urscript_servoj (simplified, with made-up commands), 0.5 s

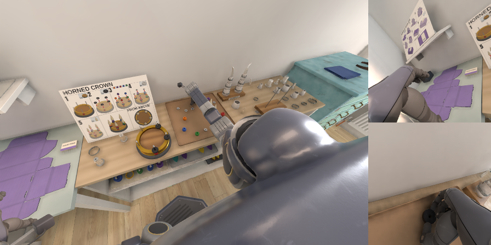R joints 42 50 -40 46 -1 -65 66, 604 -524 1, 10 4 -99, 33 -94 0, 16, tips 17 24 106, 17 67 107, 6 44 72, -10 40 64, -21 39 58. L joints -81 29 126 141 22 -66 -44, 400 329 202, 54 17 -83, -79 -24 -56, 96, tips 15 12 123, 21 -106 124, 4 -106 125, -13 -107 122, -28 -104 102. Torso joints 560. Base. Head -37 52. Camera 94 -47 634, 50 -37 -79, -60 -80 0
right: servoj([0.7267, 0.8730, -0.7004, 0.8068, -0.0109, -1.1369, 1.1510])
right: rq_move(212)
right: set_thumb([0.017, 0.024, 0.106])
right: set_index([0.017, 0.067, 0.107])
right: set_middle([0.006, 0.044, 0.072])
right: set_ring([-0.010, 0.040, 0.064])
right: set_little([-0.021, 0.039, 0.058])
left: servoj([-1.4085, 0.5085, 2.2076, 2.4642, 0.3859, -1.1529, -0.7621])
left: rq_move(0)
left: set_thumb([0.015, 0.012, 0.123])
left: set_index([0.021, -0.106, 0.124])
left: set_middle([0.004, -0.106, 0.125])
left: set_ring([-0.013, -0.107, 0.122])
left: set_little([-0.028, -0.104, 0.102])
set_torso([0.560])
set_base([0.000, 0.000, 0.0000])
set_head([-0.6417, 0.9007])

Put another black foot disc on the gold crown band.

right: servoj([0.7572, 0.9183, -0.7141, 0.9199, 0.0345, -1.2690, 1.1154])
right: rq_move(252)
right: set_thumb([0.017, 0.030, 0.104])
right: set_index([0.018, 0.060, 0.105])
right: set_middle([0.006, 0.044, 0.066])
right: set_ring([-0.010, 0.040, 0.059])
right: set_little([-0.021, 0.039, 0.054])
left: servoj([-1.4079, 0.5078, 2.2081, 2.4642, 0.3871, -1.1537, -0.7620])
set_base([0.000, 0.000, -0.0001])
